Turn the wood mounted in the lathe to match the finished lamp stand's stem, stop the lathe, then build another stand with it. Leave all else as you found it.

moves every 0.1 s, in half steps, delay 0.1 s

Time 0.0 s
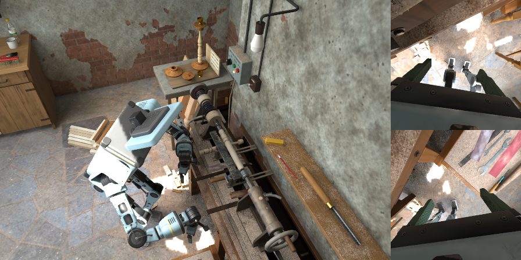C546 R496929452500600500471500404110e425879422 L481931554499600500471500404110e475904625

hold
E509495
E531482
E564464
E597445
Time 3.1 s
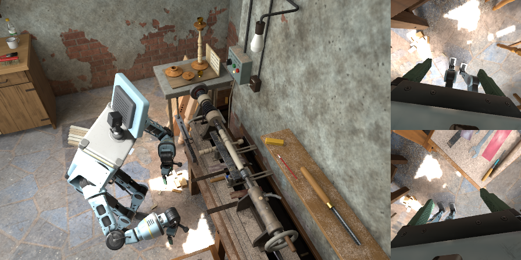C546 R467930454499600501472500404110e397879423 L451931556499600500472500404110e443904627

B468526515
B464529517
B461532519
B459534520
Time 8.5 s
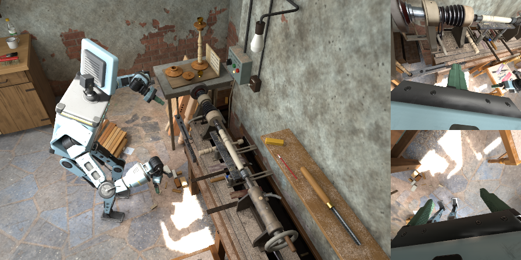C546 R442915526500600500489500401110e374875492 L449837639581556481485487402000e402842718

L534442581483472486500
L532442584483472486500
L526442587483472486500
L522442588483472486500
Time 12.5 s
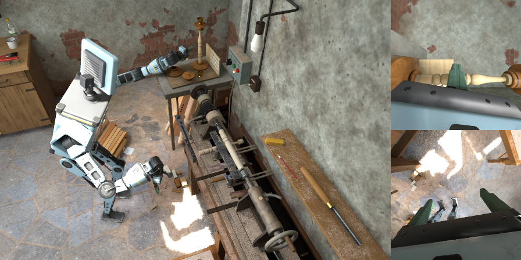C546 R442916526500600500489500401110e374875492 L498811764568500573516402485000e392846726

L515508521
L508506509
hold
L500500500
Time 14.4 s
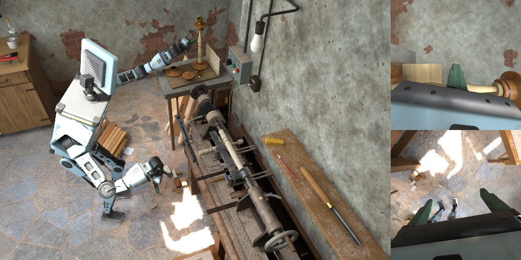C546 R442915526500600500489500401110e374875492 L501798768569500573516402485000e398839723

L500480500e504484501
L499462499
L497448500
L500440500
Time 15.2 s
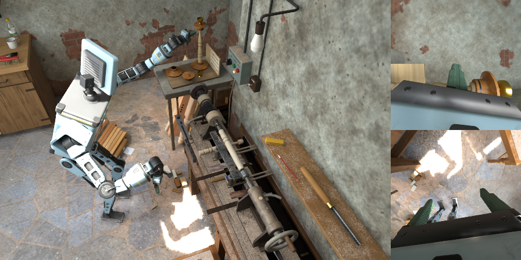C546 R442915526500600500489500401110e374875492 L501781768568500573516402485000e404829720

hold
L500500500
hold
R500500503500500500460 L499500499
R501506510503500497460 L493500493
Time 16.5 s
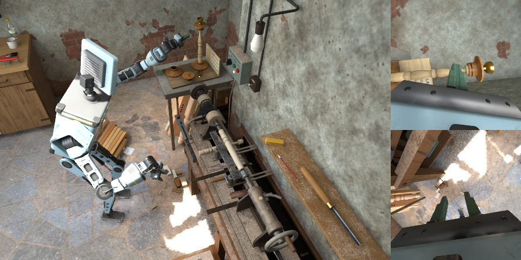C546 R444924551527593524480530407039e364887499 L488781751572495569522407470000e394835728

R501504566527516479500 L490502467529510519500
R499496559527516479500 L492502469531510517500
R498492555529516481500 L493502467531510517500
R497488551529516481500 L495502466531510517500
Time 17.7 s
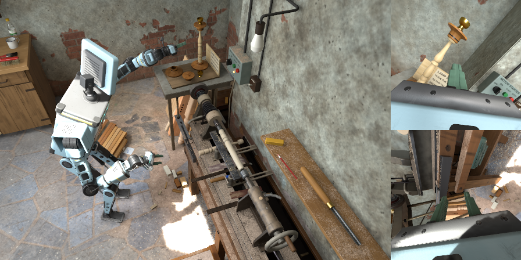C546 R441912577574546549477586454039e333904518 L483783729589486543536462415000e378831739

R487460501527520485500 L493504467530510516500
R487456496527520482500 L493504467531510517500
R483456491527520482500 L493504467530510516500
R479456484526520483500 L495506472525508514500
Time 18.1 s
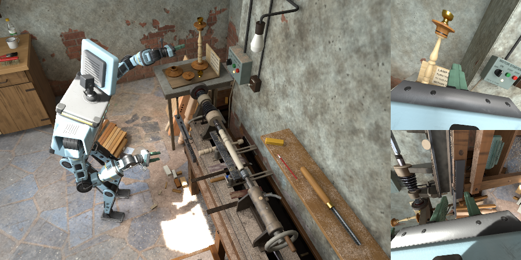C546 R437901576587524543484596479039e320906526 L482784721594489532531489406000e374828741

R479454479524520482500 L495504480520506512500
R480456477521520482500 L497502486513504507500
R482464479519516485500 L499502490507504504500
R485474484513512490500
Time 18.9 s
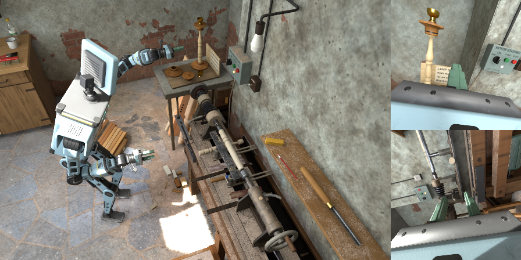C546 R432891570595505532495600498039e306905537 L481785718595491529529500404000e373827741

R500500500
hold
B501498500
B503495500
B505492499
B506489499
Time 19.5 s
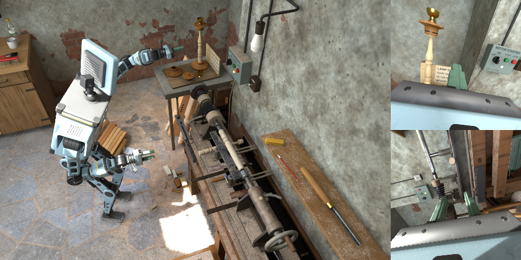C546 R433891569595505532495600498039e307905535 L481785717595491529529500404000e374827739

B508485499
B510482499
B511479499
B513477498
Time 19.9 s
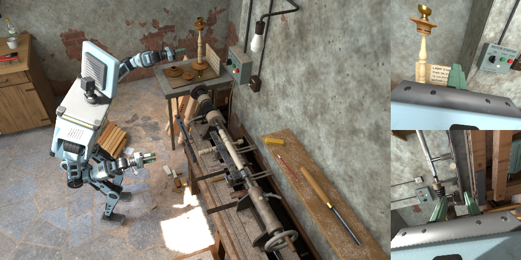C546 R435891561595505531495600498039e310905527 L485785709596491528528500404000e378827731

B514474498
B516472498
B517469498
B518467498
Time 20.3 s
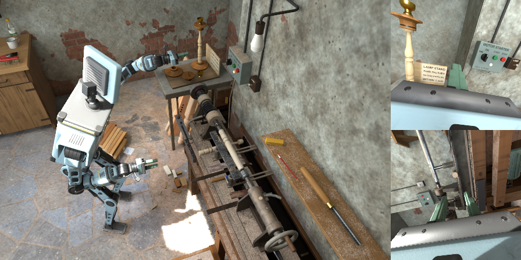C546 R440891548595505531495600498039e315905514 L491785696596491528528500404000e384827718

B519466498
B519464497
B520463497
B521462497
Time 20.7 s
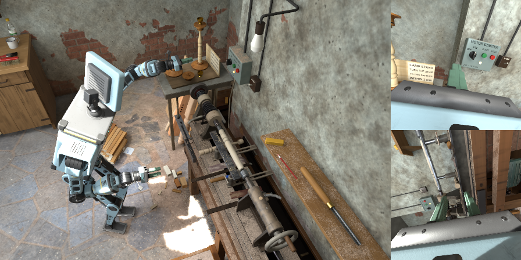C546 R447891529595505530495600498039e321905497 L499785676596491527527500404000e392827701

B521462498
B521461497
B521461497
B521461497
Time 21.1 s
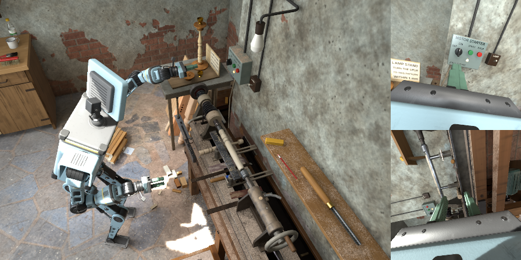C546 R453891512595505529495600498039e328905479 L506785659596491526526500404000e400827682

B521462498
B521463498
B520464497
B519465497
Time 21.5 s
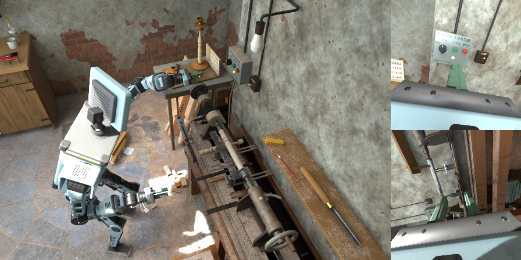C546 R460891493596505529495600498039e334905462 L514785640596491526526500403000e408827664

B518467498
B517469498
B516471498
B515473498
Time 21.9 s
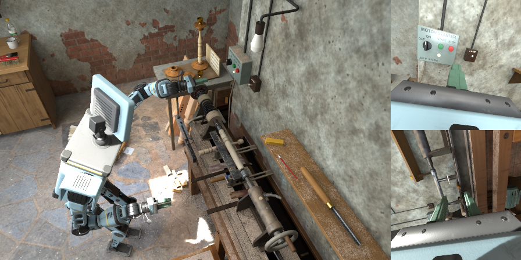C546 R465891477596505528495600498039e339905447 L520785623596491525525500403000e414827649

B514475498
B512478498
B510481499
B508485499
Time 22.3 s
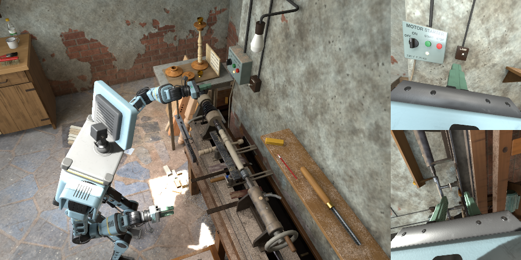C546 R469891465596505527495600499039e342905437 L525785611597491524524500403000e419827638

B507488499
B505491499
B504494500
hold
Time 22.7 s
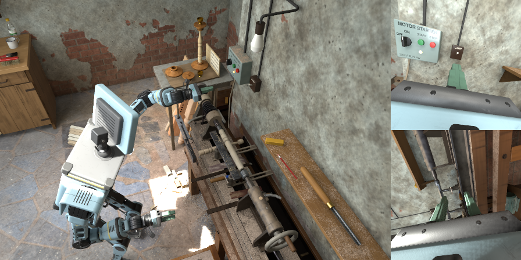C546 R471891460596505527495600499039e344905432 L527785605597491524524500403000e421827633

hold
hold
hold
hold
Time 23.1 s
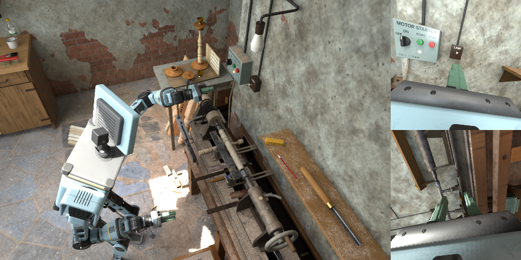C546 R471891460596505527495600498039e344905432 L527785606597491524524500403000e421827633

E499500
E486500
E458501
E427500
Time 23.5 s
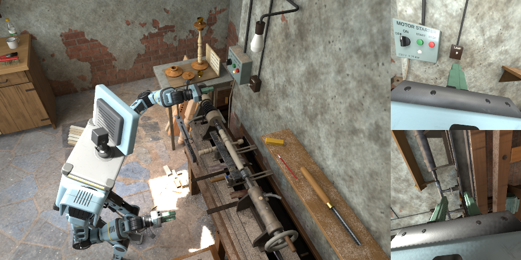C546 R471891460596505527495600498039e344905432 L527785605597491524524500403000e421827633

E405500
E403500
E422500
hold
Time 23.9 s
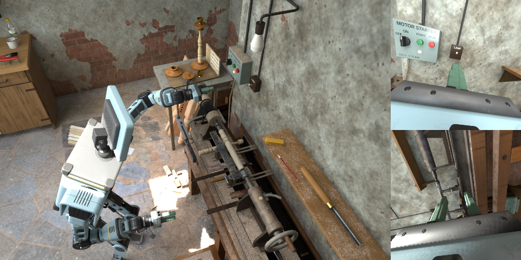C546 R471891460596505527495600498039e344905432 L527785605597491524524500403000e421827633

hold
hold
hold
hold
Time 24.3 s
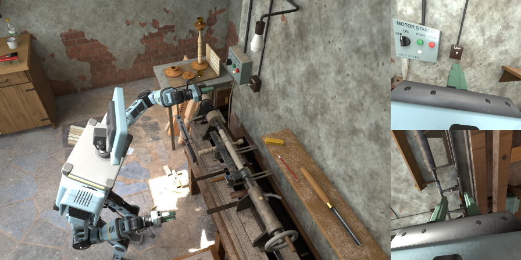C546 R471891460596505527495600498039e344905432 L527785605597491524524500403000e421827633

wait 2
R506500501 L504500509
R516502502 L511500523500498498500
R530504503500500498500 L521500544501498496500
R543508502500498498500 L531500562501498496500
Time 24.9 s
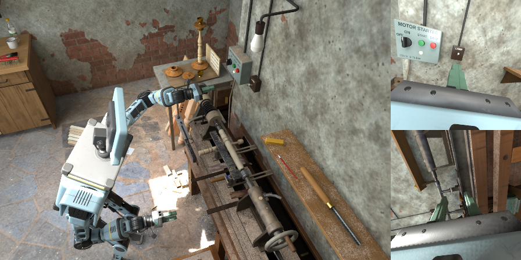C546 R475891460596505527495600499039e348905432 L530785610596490525525500403000e420827634

R555508502500498498500 L536500576501496494500
R563510504500498498500 L538500583503496495500
R567510505500498498500 L540500585503496495500
R567510503500498498500 L540498585501496494500
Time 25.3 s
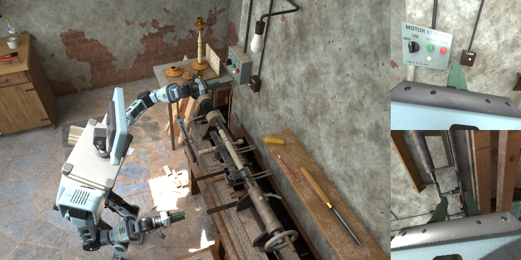C546 R488893461596503529497600499039e361907431 L538785628595486527528500404000e421828633

R567512503501498496500 L540500583501496494500
R567510505 L538500583501496494500e525500487
R559508503 L536502576501496494500e528498486
R547506503502500498500 L531498569501496494500
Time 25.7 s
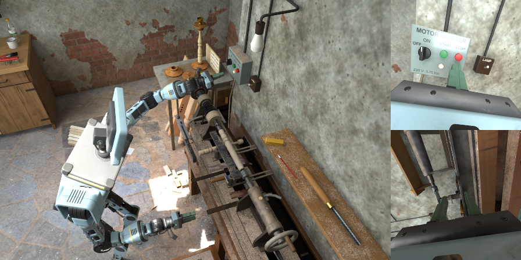C546 R502896462595501530499600499039e375907429 L547785646594481530530500405000e426829631

R530508503 L524500549
R518502500 L514498530500498498500
R508500500 L505500513
R502500500
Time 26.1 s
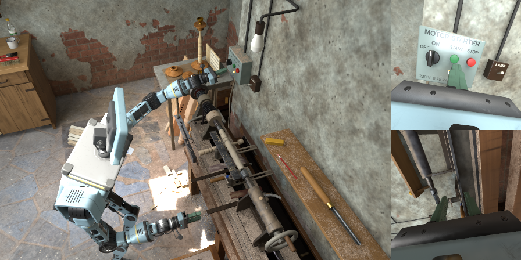C546 R507896462595500530500600500039e380906428 L550785654593479531532500405000e430828628

hold
hold
R512502503 L511496505
R525502508 L524494510
R540502513 L534492512
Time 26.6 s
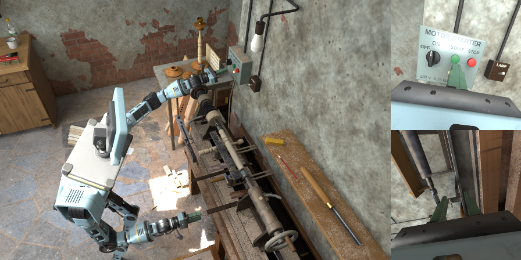C546 R509897463595500530500600500039e383906429 L552784654593479531532500405000e433827626

R550502516 L536492512
R560500518 L530492511
R563500521 L523494507
R565500519 L515496506
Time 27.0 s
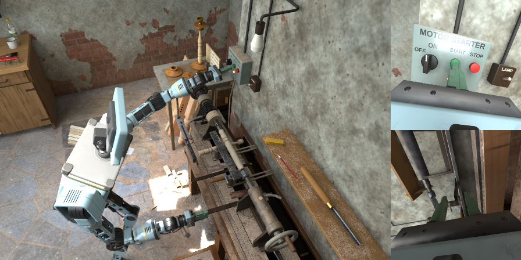C546 R522897467595500530500600500039e395902432 L559782657593479531532500405000e440823621

R565500519 L511496505
R560500518 L509496504
R549500517 L509496504
R529500509
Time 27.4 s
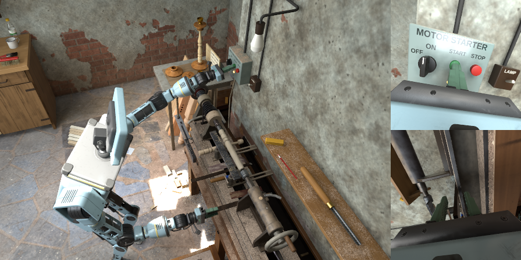C546 R534897471595500530500600500039e408896434 L561782657593480531532500405000e442821619

R510500502
Re505496487
hold
R500502500
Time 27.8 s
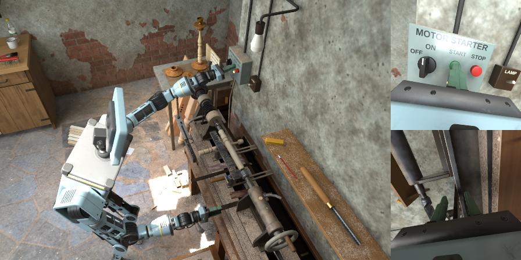C546 R536897471595500530500600500039e410894433 L562782658593480531532500405000e442820619

R500504502500498500500
R502502502500498500460
R508500502
R512500503
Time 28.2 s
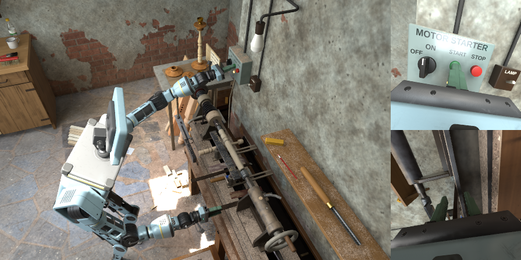C546 R536897472595500531500600500031e411894432 L562782658593480531532500405000e442820619

R510500502 L502498500
L498500500
L490502498
L481506494
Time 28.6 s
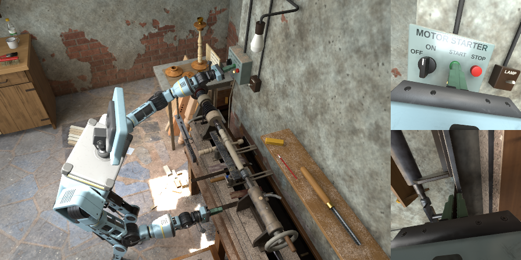C546 R538897472595500531500600500007e412893432 L561782657593480531532500405000e441822620

L465512490
L446512484
R500494500 L437514469500500502500
R500486500 L437518453501502504500
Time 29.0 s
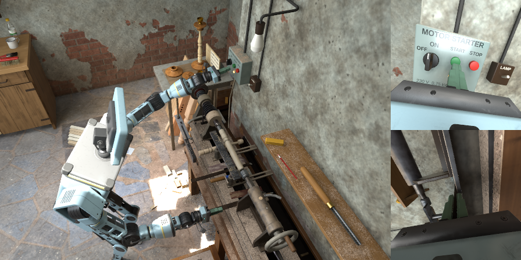C546 R538897472595500531500600500007e412893432 L552784654593480531532500405000e430829628

R494474499e496504489 L454522432500506508500
R483466494e488508481 L472526416497510514500e463490520
R460468487e467520474 L492530402496510518500e488490508
R437476477502500492500 L501528396497512520500
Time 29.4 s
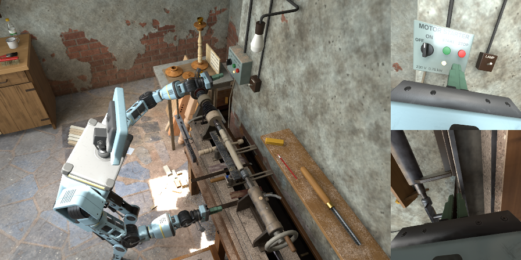C546 R535893471595503530497600499007e408895428 L543789639595488527527501404000e421828633

R420488471502500492500 L507532391497512522500
R415490468 L506528393497512522500
R411492467504498493500 L507530391497512522500
R409492467 L507530391495512521500
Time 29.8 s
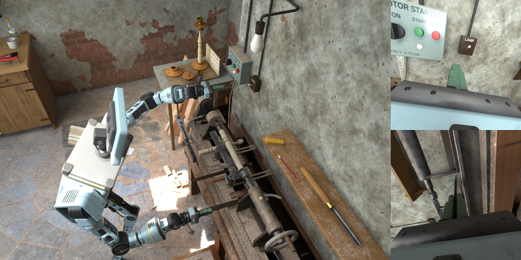C546 R518891465595502531498600499007e391902420 L545796615598504519519503402000e428830629

R409494467502500492500 L507530391495512521500
R411494467502500492500 L506528393497512522500e546498468
R413492468 L506530393497512522500
R417486469502498492500 L506530393495512521500
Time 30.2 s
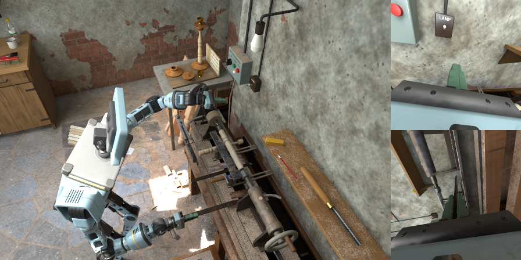C546 R498890458595500531500600500007e372905412 L546803591597520510509502400000e438830622

R432466474502498490500 L510534394497512522500
R453442483505500489500e462492479 L515536399501512523500
R477420493505500487500 L522544403503512521500
R496404499505500487500 L528546406505512522500
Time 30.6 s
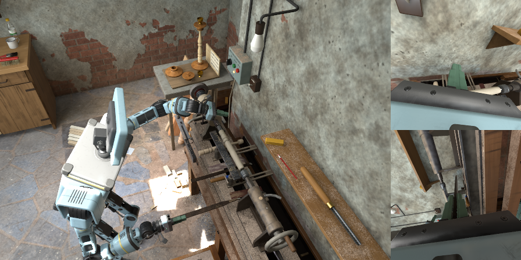C546 R485882453595496532503600501007e364903406 L549810568593536501500502400000e450831610

R503400503505500487500 L531552409507512522500
R504406509 L531550409510512521500
R495428530504500491500 L533552409510512521500e541490427
R487452555e517514551 L533552409510510521500
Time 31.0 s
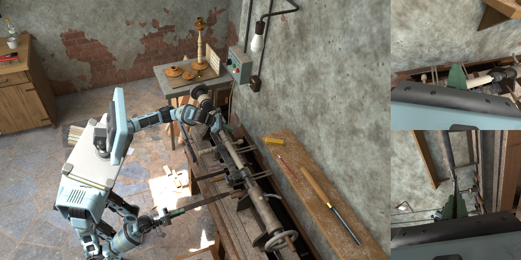C546 R485863454595492531508600502007e372903409 L555822548586551495490508401000e460830595

R479476575 L533552411508510520500
R474488586501498496500 L531552411507512522500
R473496592 L531550411509512523500
R473496590 L531548411510512521500
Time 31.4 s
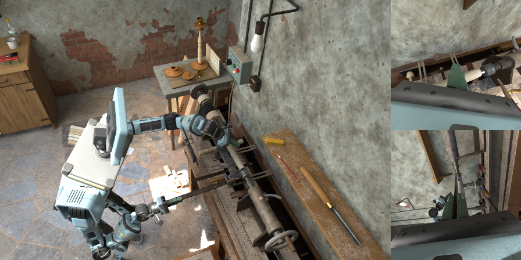C546 R480859471595491531508600503007e371907427 L563833528575565492480511403000e467827574

R480500579501498496500e481502574 L527544418508510518500
R485502566500498498500e487500557 L524538432507508516500
R493508548e487498540 L517526453504506509500
R497510530e488498524 L509516471503504507500
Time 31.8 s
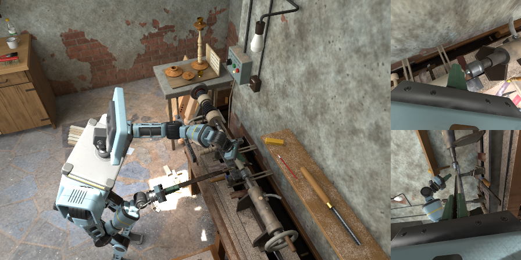C546 R477859487595492532507600503007e368907441 L569842511565575491471514405000e469822553

R500514516 L505508489
R501518506
R502514500
R500510500
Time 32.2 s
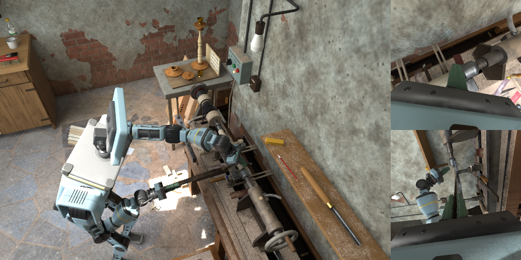C546 R477863490594490532509600503007e365907442 L570844509564577491470514406000e468821549

R500506500500500502500
hold
hold
hold
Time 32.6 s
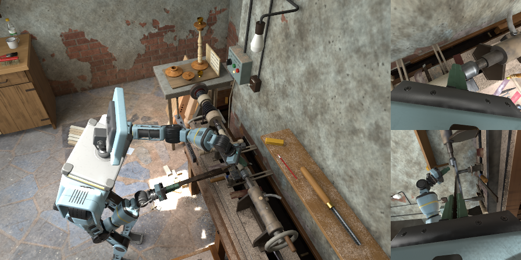C546 R477864490594489532510599504007e364907443 L570844509564576491470514406000e468821549

hold
Re515502481
Re530502458
Re540500442
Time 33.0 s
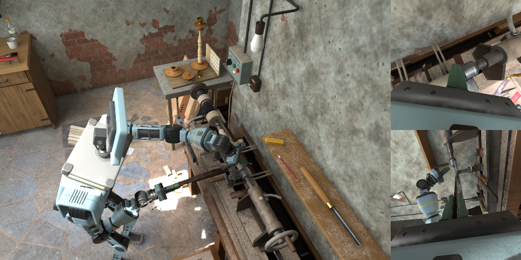C546 R477864490594489532510599504007e367907439 L570844509564576491470514406000e469821549

Re547498437
Re552494436
Re556490435
R502500500e560484434
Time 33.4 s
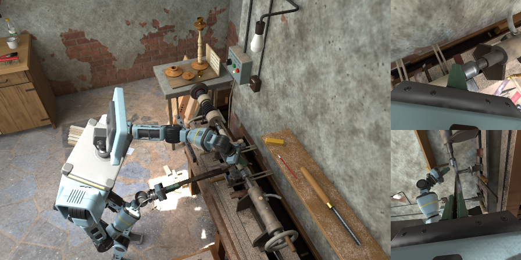C546 R477864490594489531510599504007e376906425 L570844509564576491470514406000e468821549

Re562478434
Re566474437
Re555474449
hold
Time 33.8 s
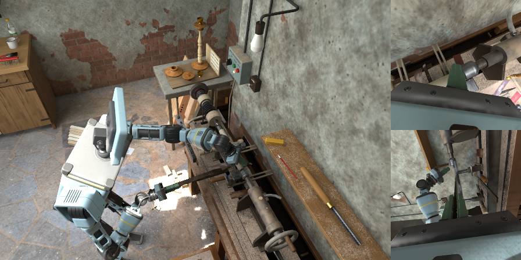C546 R477864490594489531510599504007e388902413 L570844509564576491470514406000e468821549

hold
hold
hold
hold
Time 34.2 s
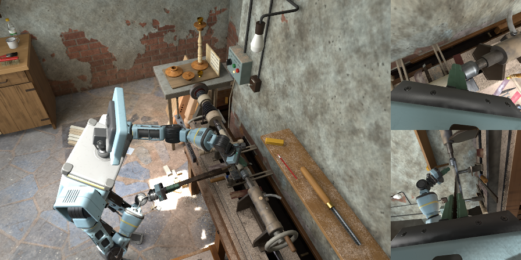C546 R477864490594489531510599504007e388901412 L570844509564576491470514406000e468821549

hold
hold
hold
hold
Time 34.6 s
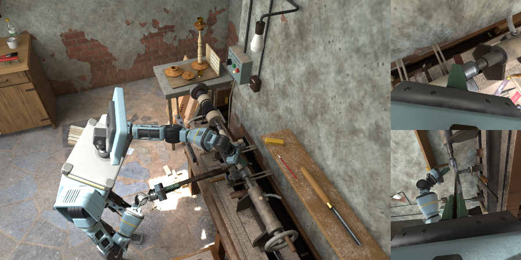C546 R477864490594489531510599504007e388901413 L570844509564576491470514406000e468821549

hold
hold
hold
hold
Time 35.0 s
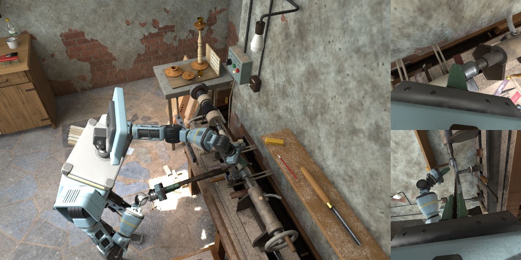C546 R477864490594489531510599504007e388901413 L570844509564576491470514406000e468821549

hold
hold
hold
hold
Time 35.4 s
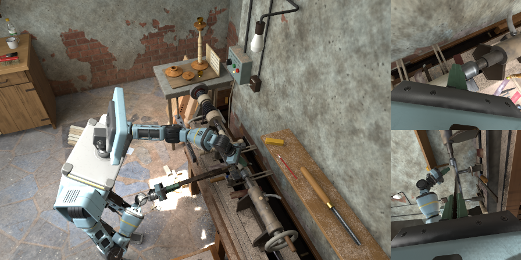C546 R477864490594489531510599504007e388901413 L570844509564576491470514406000e468821549

hold
hold
hold
hold
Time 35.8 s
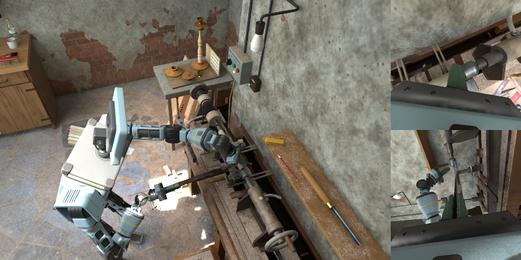C546 R477864490594489531510599504007e388901413 L570844509564576491470514406000e468821549

hold
hold
hold
hold
